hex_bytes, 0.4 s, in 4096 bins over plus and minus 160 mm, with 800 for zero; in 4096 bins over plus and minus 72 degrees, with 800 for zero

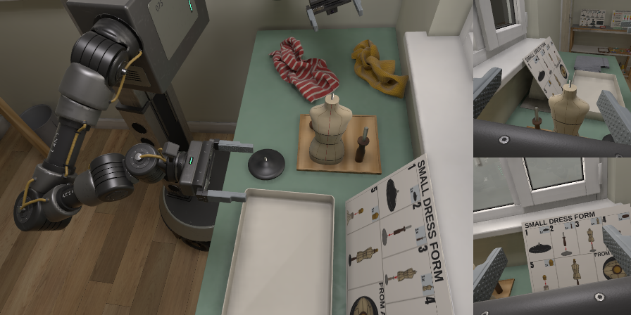R -70 584 387, 99 7 -14, -14 -4 -99, 110. L 192 582 862, 7 7 -99, -98 21 -6, 110. Camera 1745, -12 80 58, 99 14 0

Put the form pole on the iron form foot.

8008008017FF8008000005D37B3A537667017E9413
